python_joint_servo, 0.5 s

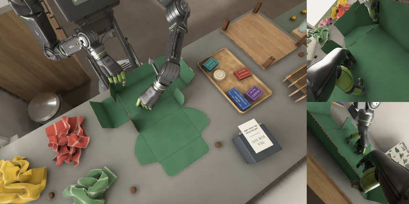R joints -8 12 -38 135 -21 -80 17, 347 -78 63, 24 -11 -97, 94 29 20, 24, tips 15 19 124, 15 73 125, 6 43 72, -10 41 64, -21 39 58. L joints 51 16 -63 69 78 -62 -52, 493 -10 -1, 1 0 -100, -3 100 0, 30, tips 16 -16 107, 16 -78 107, 6 -43 74, -10 -40 66, -21 -39 60. Torso joints 410. Base. Camera 795 -122 741, -36 16 -92, 53 84 -6
right.servo_j([-0.135, 0.210, -0.657, 2.365, -0.364, -1.390, 0.292])
right.gripper.move(0.024)
right.move_thumb(0.015, 0.019, 0.124)
right.move_index(0.015, 0.073, 0.125)
right.move_middle(0.006, 0.043, 0.072)
right.move_ring(-0.010, 0.041, 0.064)
right.move_little(-0.021, 0.039, 0.058)
left.servo_j([0.884, 0.276, -1.101, 1.199, 1.365, -1.085, -0.903])
left.gripper.move(0.030)
left.move_thumb(0.016, -0.016, 0.107)
left.move_index(0.016, -0.078, 0.107)
left.move_middle(0.006, -0.043, 0.074)
left.move_ring(-0.010, -0.040, 0.066)
left.move_little(-0.021, -0.039, 0.060)
torso.move(0.410)
base.move(0.000, 0.000, 0.000)

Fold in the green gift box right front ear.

right.servo_j([-0.077, 0.252, -0.608, 2.404, -0.199, -1.459, 0.210])
right.gripper.move(0.037)
right.move_thumb(0.015, 0.011, 0.124)
right.move_index(0.015, 0.082, 0.125)
right.move_middle(0.007, 0.043, 0.073)
right.move_ring(-0.010, 0.040, 0.066)
right.move_little(-0.021, 0.039, 0.059)
left.servo_j([0.867, 0.276, -1.104, 1.180, 1.369, -1.078, -0.925])
left.gripper.move(0.033)
left.move_thumb(0.018, -0.013, 0.108)
left.move_index(0.016, -0.078, 0.108)
